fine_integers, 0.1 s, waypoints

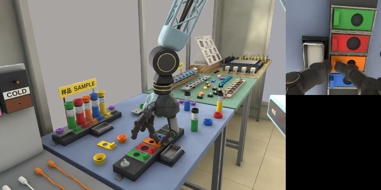R 540 32 57, 4 -2 -100, 93 -37 5, 1, tips 0 -14 175, 30 95 176, 0 11 177, -30 101 174. Base. Camera 428 648 426, 25 -92 -31, -97 -25 -4
53953,3170,5728,25643,17476,441,148,0,-1364,17526,3034,9521,17590,0,1114,17729,-3034,10061,17427,0,0,0

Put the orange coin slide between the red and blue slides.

53897,3162,5281,25696,17434,448,0,0,-1469,17526,3034,9480,17608,0,1104,17711,-3034,10029,17445,-71,0,-1
